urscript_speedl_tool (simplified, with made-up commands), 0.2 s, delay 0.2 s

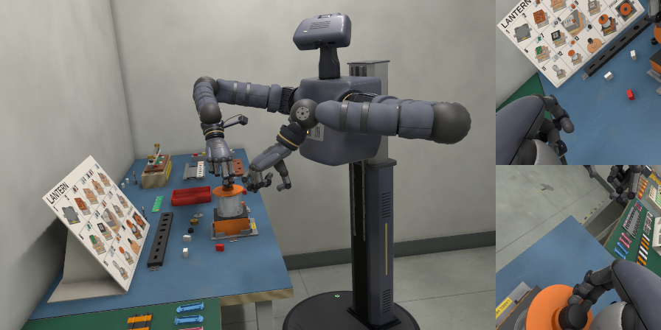R -100 395 1285, -1 100 1, 24 1 -97, 22, tips 14 29 124, 23 67 125, 6 66 124, -10 42 56, -22 42 51. L 19 363 1054, 0 100 0, 100 0 0, 30, tips 16 -16 107, 16 -78 107, 6 -44 74, -10 -41 66, -21 -39 60. Base. Camera 555, -2 26 97, 100 9 0

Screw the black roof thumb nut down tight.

right: speedl(in_tool([0.003, -0.001, 0.001, 0.02, 0.00, 1.22]), a=5)
right: rq_move(235)
right: set_thumb([0.000, 0.000, 0.000])
right: set_index([0.000, 0.000, 0.000])
right: set_middle([0.000, 0.000, 0.000])
right: set_ring([0.000, 0.000, 0.000])
right: set_little([0.000, 0.000, 0.000])
left: speedl(in_tool([0.000, 0.000, 0.000, 0.00, 0.00, 0.00]), a=5)
left: rq_move(177)
left: set_thumb([0.000, 0.000, 0.000])
left: set_index([0.000, 0.000, 0.000])
left: set_middle([0.000, 0.000, 0.000])
left: set_ring([0.000, 0.000, 0.000])
left: set_little([0.000, 0.000, 0.000])
set_base([0.000, 0.000, 0.00])
